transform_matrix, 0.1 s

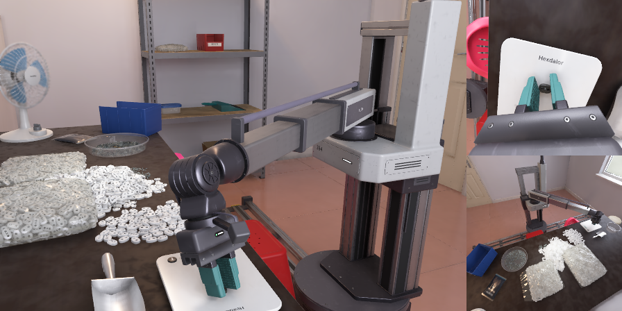R 720 565 757, -14 34 -93, 92 39 0, 22. Base. Camera 902 1098 1150, -34 -90 -29, -94 35 0
matrix: -0.360 0.922 -0.139 0.720 0.857 0.386 0.342 0.565 0.369 0.004 -0.929 0.757; gripper: 0.022
base: 0.000 0.000 0.000

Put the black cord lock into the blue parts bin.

matrix: -0.360 0.922 -0.139 0.720 0.857 0.386 0.342 0.565 0.369 0.004 -0.929 0.760; gripper: 0.000
